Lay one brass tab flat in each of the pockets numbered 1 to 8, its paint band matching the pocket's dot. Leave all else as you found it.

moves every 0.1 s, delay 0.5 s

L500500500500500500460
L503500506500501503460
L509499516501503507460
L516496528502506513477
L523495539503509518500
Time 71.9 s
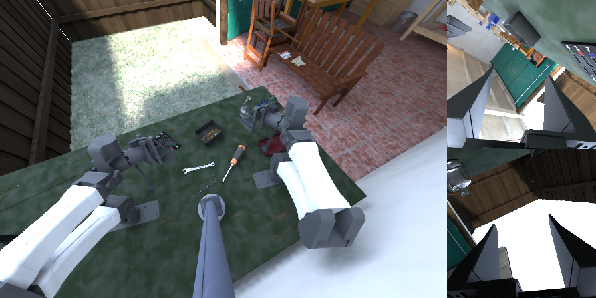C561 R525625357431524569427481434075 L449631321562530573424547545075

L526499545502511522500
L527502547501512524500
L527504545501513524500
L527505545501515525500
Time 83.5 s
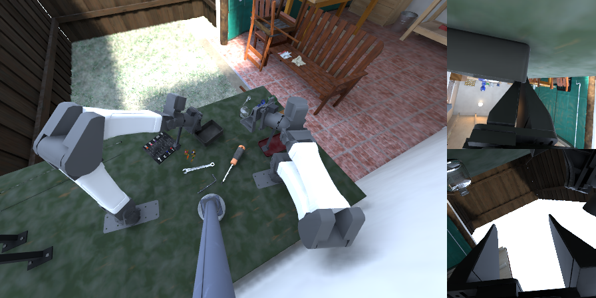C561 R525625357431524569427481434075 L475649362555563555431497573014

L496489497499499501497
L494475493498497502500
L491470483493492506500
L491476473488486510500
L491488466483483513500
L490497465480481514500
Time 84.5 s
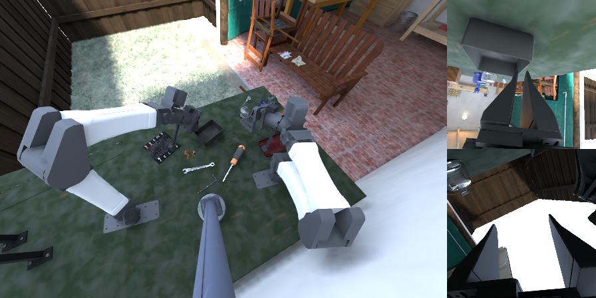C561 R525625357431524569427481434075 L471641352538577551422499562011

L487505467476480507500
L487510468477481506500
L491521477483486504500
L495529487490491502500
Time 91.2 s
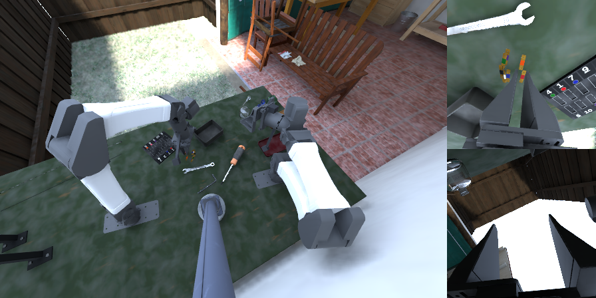C561 R525625357431524569427481434075 L461653326502600503401501517012

L498506499498501501500
L498508499
L499509499
L499508500
L498509500
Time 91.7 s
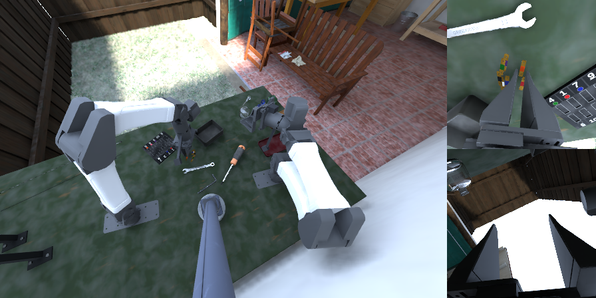C561 R525625357431524569427481434075 L461655326502600503401501517012

L498512500499500501500
L497515500499500502500
L496517500
L496517500
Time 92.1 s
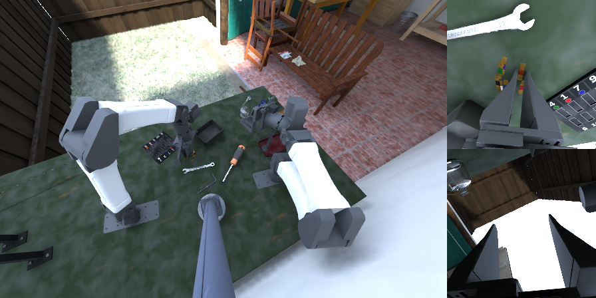C561 R525625357431524569427481434075 L461657326501600501402501518012

hold
hold
L496517500499500502496
hold
L497517499499500502497
hold
L496518500
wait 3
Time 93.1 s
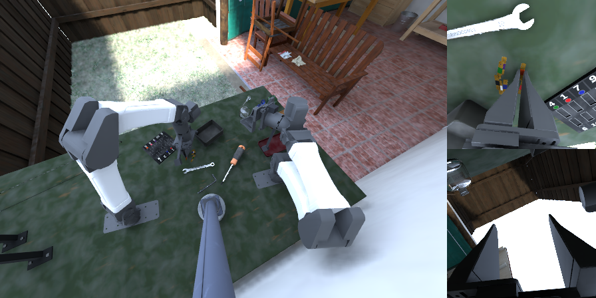C561 R525625357431524569427481434075 L461657326501600501402501518006

L496514497506500501500
L495513493512500501500
L489518485512500503500
L486521481509501505500
L493507494509500502500
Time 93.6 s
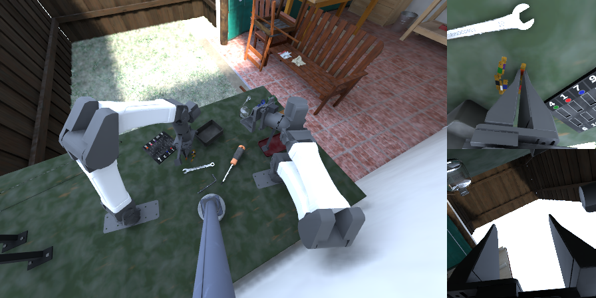C561 R525625357431524569427481434075 L461657326501600501402501518005

L500490506508499499500
L499477508504498499500
L495467506502496499500
L480468509501486499500
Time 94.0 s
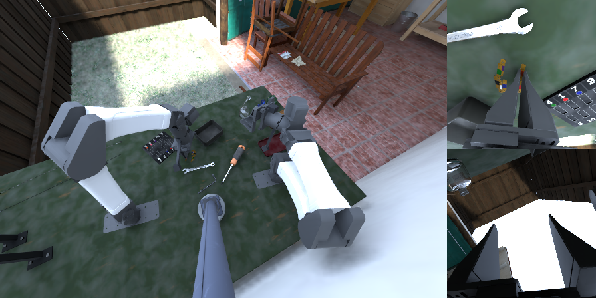C561 R525625357431524569427481434075 L461657324503598517402500518005

L464477512499475498500
L451490511496468499500
L449497509495467499500
L450499510495467498500
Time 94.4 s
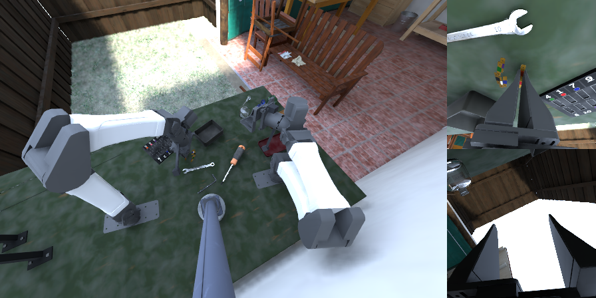C561 R525625357431524569427481434075 L460653325503597524401499516005

L450500510495467498500
L449500510495467497500
L450502509496468497500
L456510506496472497500
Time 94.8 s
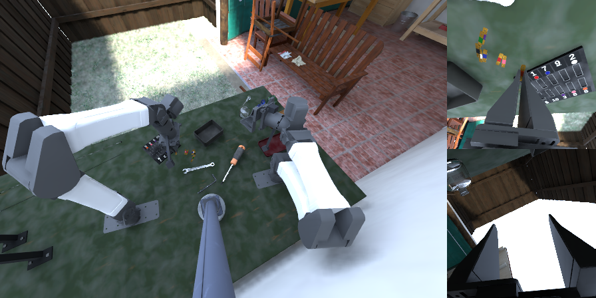C561 R525625357431524569427481434075 L446646329497598521401500485005

L466519503497478498500
L479522501498486498500
L491519499
L498512499
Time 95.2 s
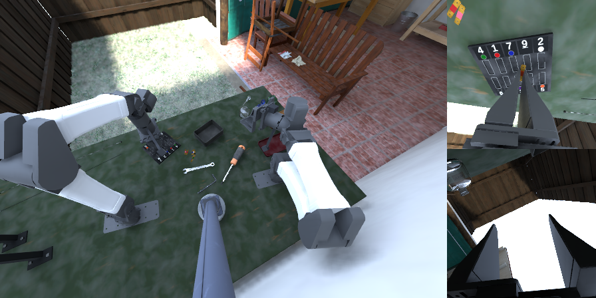C561 R525625357431524569427481434075 L426646333493599513417501445005

hold
hold
hold
L503505498
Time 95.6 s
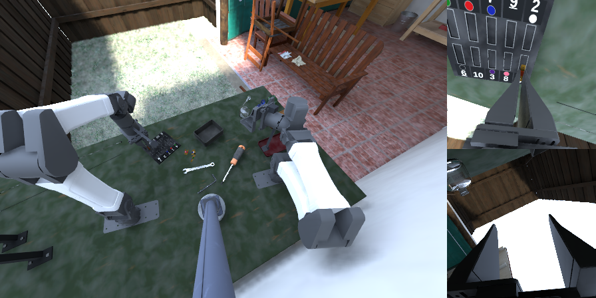C561 R525625357431524569427481434075 L415652334492599509433501426005

L505507498499500500500
L505506498
L503504500
L501503500
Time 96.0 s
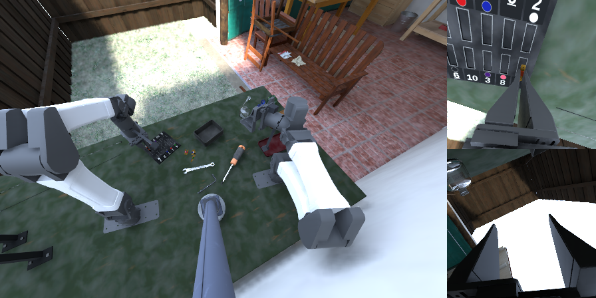C561 R525625357431524569427481434075 L414654334492599509433501425005

hold
hold
L499500499501500501500
L497498500
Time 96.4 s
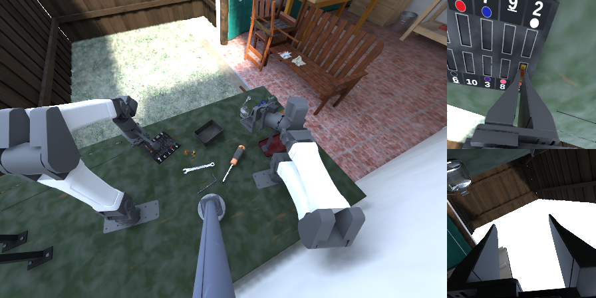C561 R525625357431524569427481434075 L415655334492599508433501425005

L498499500
L499501500500500500500
L499501500
hold
L499501499
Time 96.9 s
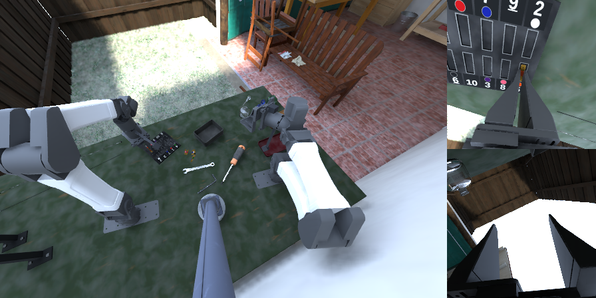C561 R525625357431524569427481434075 L415656334491599509434501425005

hold
L499501499500500500510
L499501500500500500507
hold
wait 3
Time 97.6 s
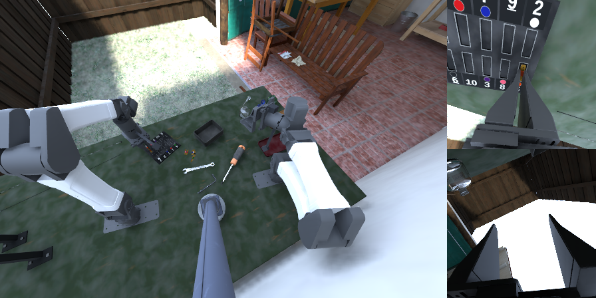C561 R525625357431524569427481434075 L415656334492599509433501425015

L503486501501502500500
L510473502501506500500
L528473503501516500500
L547484502501527500500
L559493500500534500500
L561496500500535500500
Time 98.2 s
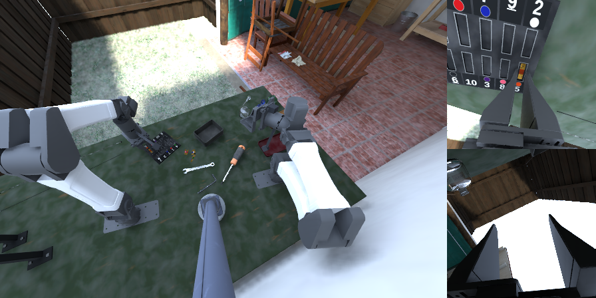C561 R525625357431524569427481434075 L415655334492599509433501426012

L561499499500535501500
L560501498500535501500
L553509497500531501500
L542516498500525500500
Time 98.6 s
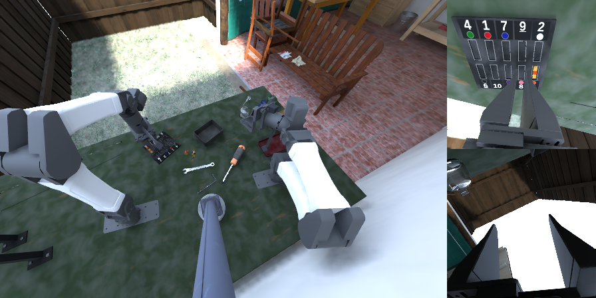C561 R525625357431524568428481434075 L430648335495599512414502449012

L525521497499516500500
L510519497
L502512498
hold
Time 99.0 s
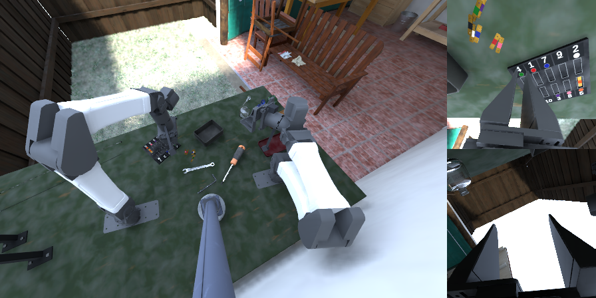C561 R525625357431524569427481434075 L452648335500599514401501490012

hold
L500503499
L499504499499501501488
L497505501499500501500
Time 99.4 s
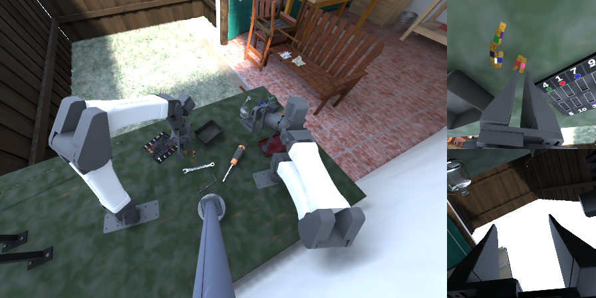C561 R525625357431524569427481434075 L458655334502599514400501503012

L495507503500498501500
L496508502
L497508500
L497508499499500501500
L497509499
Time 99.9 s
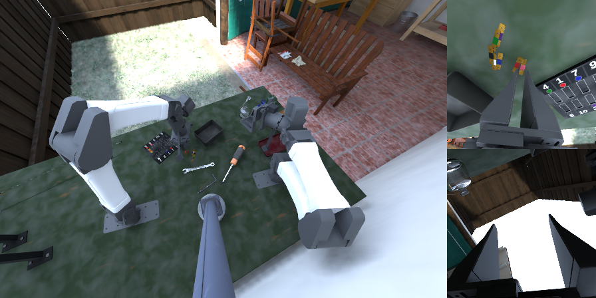C561 R525625357431524569427481434075 L458655334501599513400501503000

L497509498
L496509498499500502500
hold
hold
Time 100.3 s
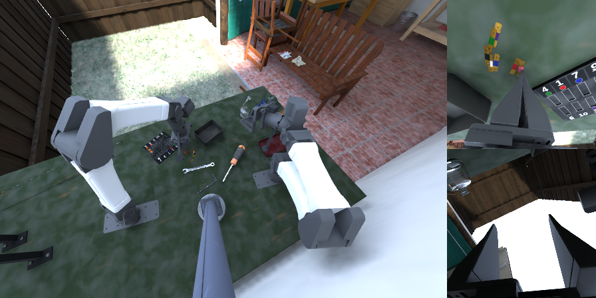C561 R525625357431524569427481434075 L457657335501599514400500502000

L491507499499500501500
L486505499
L482505499
L481505499500500502500
L486500501
L491495502500500502500
L501496500494501502500
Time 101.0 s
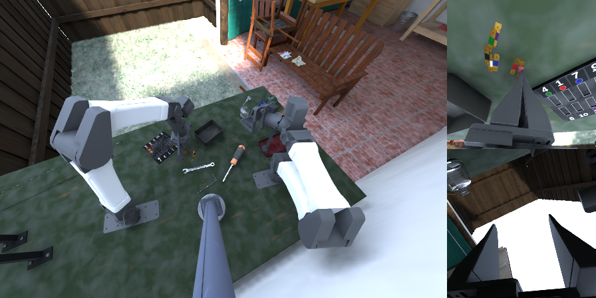C561 R525625357431524569427481434075 L456657334502599514400502502000

L510498499489503502500
L509500501491502501500
hold
hold
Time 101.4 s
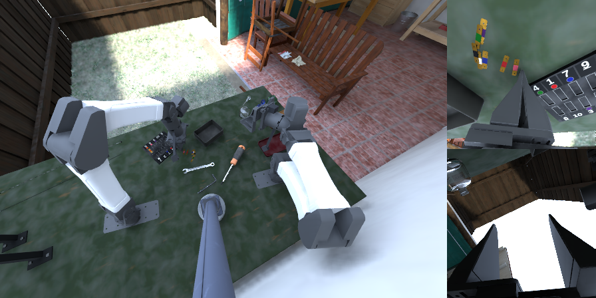C561 R525625357431524569427481434075 L453656334503599513400502502000

L502500500499501500500
hold
hold
L503502498500500500512
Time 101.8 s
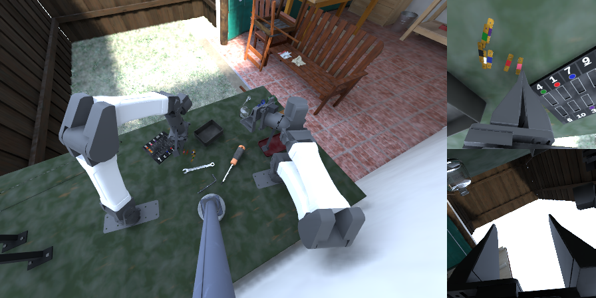C561 R525625357431524569428481434075 L455656334501600503400501504000

L504503497500499500500
L504504497
L502504498
L500506498
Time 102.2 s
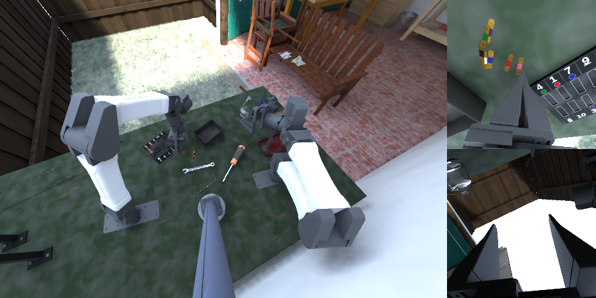C561 R525625357431524569427481434075 L455656334501600502400501504000

L499508498499500501500
L499510498499500502500
L498511499
L498514499499500502500
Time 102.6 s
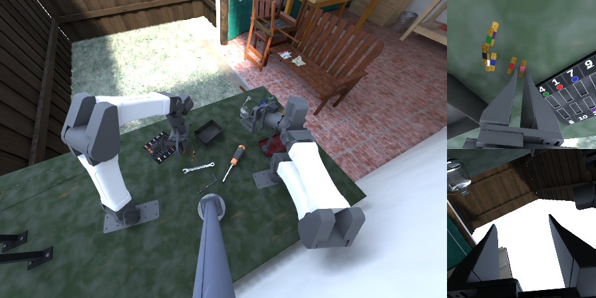C561 R525625357431524569427481434075 L457656334501600503400501503012

L498516499
L497516499
L498516498498500503500
hold
hold
L497516499499500502496
hold
L497517498499500503497
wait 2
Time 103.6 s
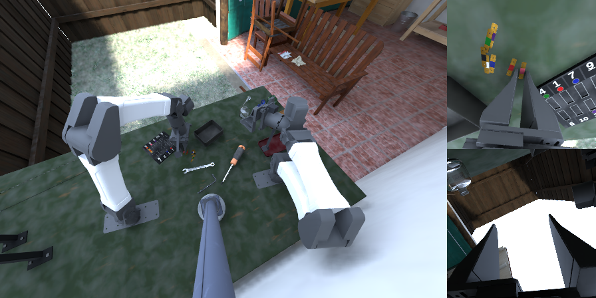C561 R525625357431524569427481434075 L456658334501600502400501503012

L496517499498500503504
hold
hold
L497517498499500503500
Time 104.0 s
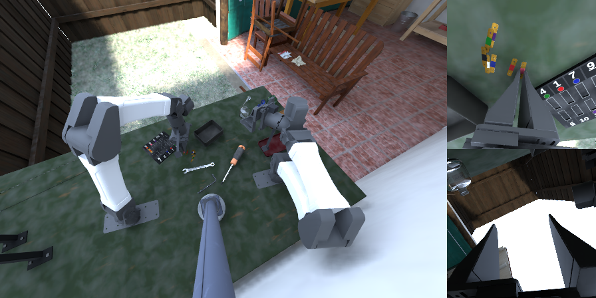C561 R525625357431524569427481434075 L457658334501600503400501503005

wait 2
L495514496505500503500
L494512492511500503500
L488518484512500505500
L486521480509500506500
L494507492509500503500
L500489504508499501500
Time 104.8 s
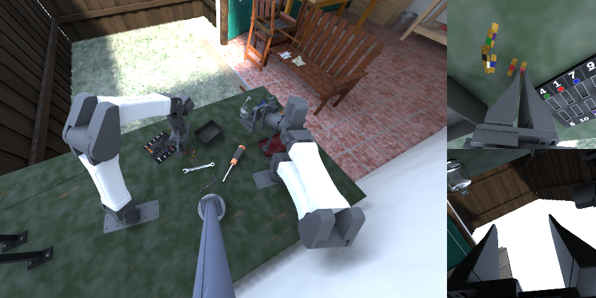C561 R525625357431524569427481434075 L457657334501600503400501503005

L498476507504497500500
L491467507502493499500
L478469509500484498500
L462479512498473497500
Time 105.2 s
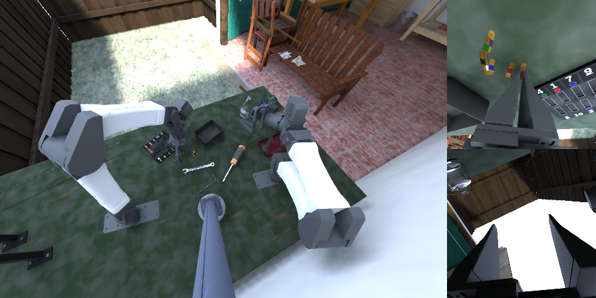C561 R525625357431524569428481434075 L456657332502597524400501503005

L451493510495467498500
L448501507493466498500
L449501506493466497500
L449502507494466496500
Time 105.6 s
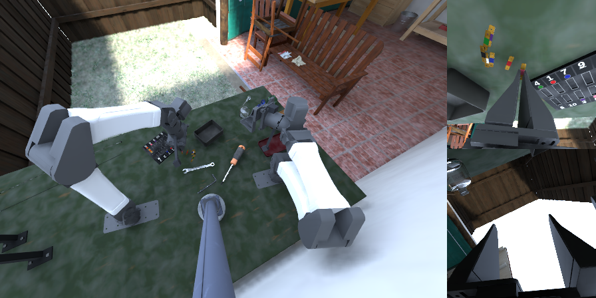C561 R525625357431524569427481434075 L454649333499597526400500497005

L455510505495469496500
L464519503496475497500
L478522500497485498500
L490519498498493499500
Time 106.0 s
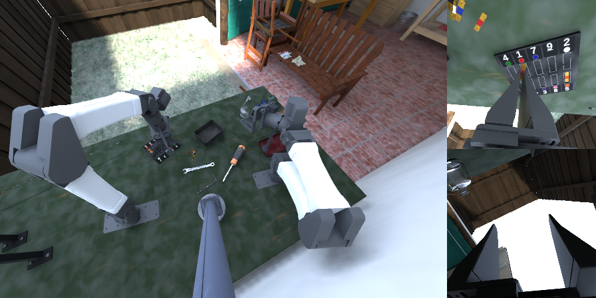C561 R525625357431524569428481434075 L436647337493598518410501457005

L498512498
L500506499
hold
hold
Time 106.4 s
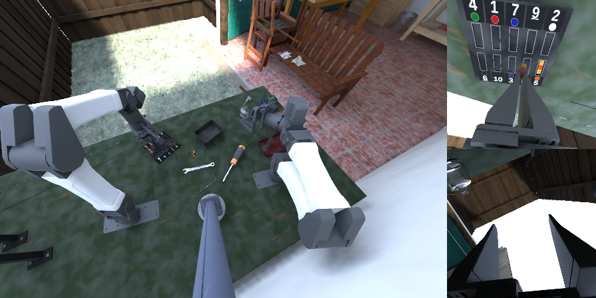C561 R525625357431524569427481434075 L420651339492599510432501427005

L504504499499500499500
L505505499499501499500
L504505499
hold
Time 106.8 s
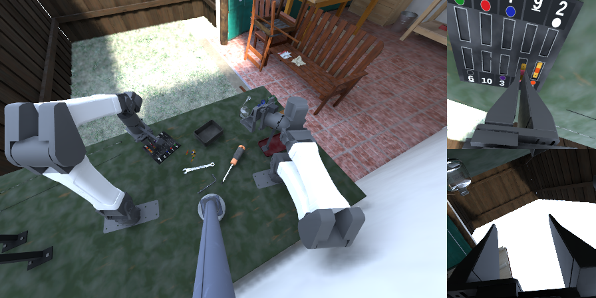C561 R525625357431524569427481434075 L418655339492599509434501425005

hold
L501502500500500499500
hold
L502502499
hold
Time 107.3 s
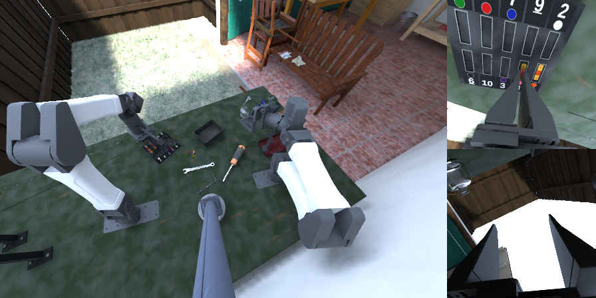C561 R525625357431524569427481434075 L419656339492599508433501426005

L498500499500500500500
L496498500501500501500
L497499500
L498500499
L499501499
hold
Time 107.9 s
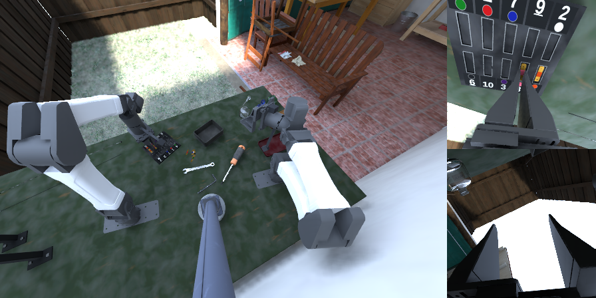C561 R525625357431524569427481434075 L419656339492599509433501425005

hold
L500500500500500500500
hold
L499500500
